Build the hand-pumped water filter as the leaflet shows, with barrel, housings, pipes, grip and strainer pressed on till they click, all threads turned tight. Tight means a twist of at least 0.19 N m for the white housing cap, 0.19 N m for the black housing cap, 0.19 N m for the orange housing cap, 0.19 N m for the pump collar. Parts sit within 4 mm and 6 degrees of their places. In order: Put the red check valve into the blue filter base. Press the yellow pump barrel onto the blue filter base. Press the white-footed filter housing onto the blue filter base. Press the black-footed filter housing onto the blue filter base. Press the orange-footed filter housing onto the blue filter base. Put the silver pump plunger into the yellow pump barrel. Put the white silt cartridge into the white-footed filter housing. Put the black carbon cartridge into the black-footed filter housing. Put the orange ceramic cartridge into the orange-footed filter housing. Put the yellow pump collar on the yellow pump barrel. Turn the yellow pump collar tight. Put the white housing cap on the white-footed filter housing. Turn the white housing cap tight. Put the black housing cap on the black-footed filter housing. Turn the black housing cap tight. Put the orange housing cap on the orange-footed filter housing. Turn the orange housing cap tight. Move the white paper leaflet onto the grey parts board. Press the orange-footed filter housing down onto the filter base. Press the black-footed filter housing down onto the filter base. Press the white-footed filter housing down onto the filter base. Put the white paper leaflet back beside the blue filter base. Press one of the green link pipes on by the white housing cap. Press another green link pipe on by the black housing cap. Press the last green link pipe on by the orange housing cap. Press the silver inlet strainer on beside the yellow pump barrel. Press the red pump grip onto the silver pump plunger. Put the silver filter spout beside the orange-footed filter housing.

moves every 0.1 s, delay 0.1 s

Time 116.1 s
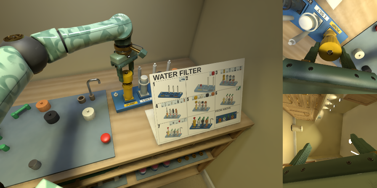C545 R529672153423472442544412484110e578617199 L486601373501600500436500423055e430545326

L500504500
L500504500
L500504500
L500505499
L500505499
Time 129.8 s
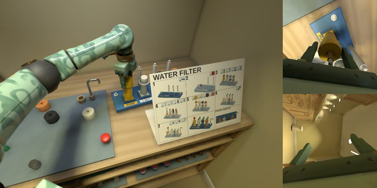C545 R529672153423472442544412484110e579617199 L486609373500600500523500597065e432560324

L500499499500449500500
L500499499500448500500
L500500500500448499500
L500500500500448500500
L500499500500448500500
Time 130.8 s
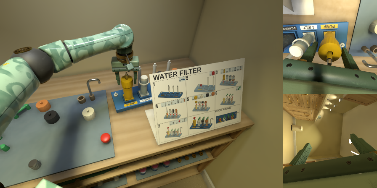C545 R529672153423472442544412484110e579617199 L486609373500600500402500482065e431552325

L500499500500488500500
hold
L500499500500503500500
L500500500500521500500
L500501500500541500500
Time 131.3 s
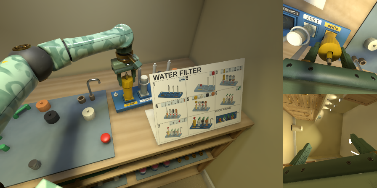C545 R529672153423472442544412484110e579617199 L486609373500600499410500456055e431551325

L500501500500550500500
L500501500500551500500
L500501500500552500500
L500501500500552500500
L500501500499552500500
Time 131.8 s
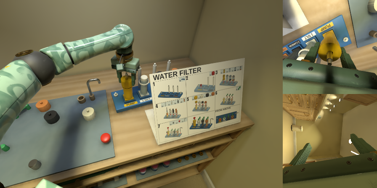C545 R529672153423472442544412484110e579617199 L486609373500600500409500542055e431555325

L500501500499552500500
L501501499499552499500
L501501499499552499500
L501501499499552500500
L501501499499551500500
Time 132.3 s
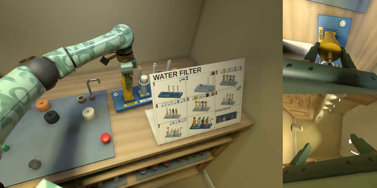C545 R529672153423472442544412484110e579617199 L486609373500600500487500599055e432559324

L500501499499552500500
L500501499499553500500
L500501499499551500500
L500501499499552500500
L500501499499552500500
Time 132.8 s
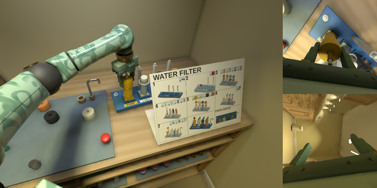C545 R529672153423472442544412484110e579617199 L486609373500600500575500566055e433563323

L500501499499552500500
L500501499499552501500
L500501499499552501500
L500501499499552500500
L500501499499551500500
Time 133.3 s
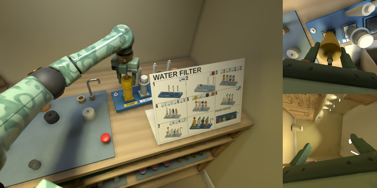C545 R529672153423472442544412484110e579617199 L486609373500600500596500472055e435566323

L500501499499551501500
L500501499500550500500
L500501499500532500500e503508497
L499501499500511500500
hold
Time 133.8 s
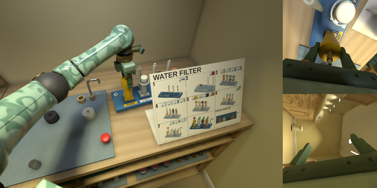C545 R529672153423472442544412484110e579617199 L486610373500600500541500409055e437569322

hold
L500500500500500500500
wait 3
L500500500500500500510
hold
hold
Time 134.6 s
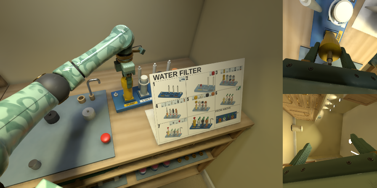C545 R529672153423472442544412484110e579617199 L486610373501600500539500408061e437570321

hold
L500499499500499500500
L500499499500483500500
L499500499500462500500
L499501500500451500500
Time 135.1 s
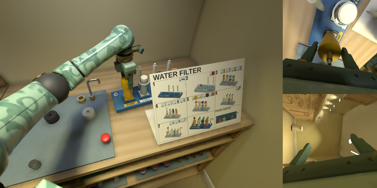C545 R529672153423472442544412484110e578617199 L486610373500600500556500417065e437569322

L500500500500449500500
L500499500500448500500
L500499500501448500500
L500500499501448500500
L500499499500449499500
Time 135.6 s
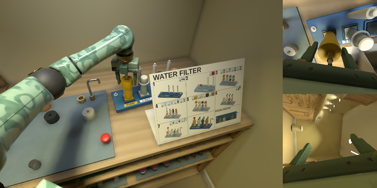C545 R529672153423472442544412484110e579617199 L486610373500600500599500510065e434565323

L500499500500449499500
L500500500500448500500
L500499500500448500500
L499499499500448500500
L500499499501448500500
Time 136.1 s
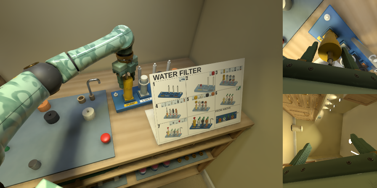C545 R529672153423472442544412484110e578617199 L486610373500600500554500584065e433562323

L500500500501448500500
L500500500500449500500
L500499500500449499500
L500499500500448499500
L500499500500448500500
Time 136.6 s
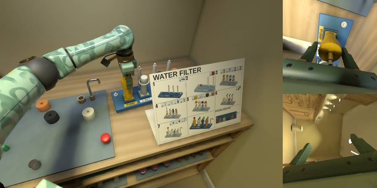C545 R529672153423472442544412484110e578617199 L486610373500600500459500591065e432558324

L499499499500449500500
L500499499500449499500
L500499500500449500500
L500500500500448500500
L501499499501448500500
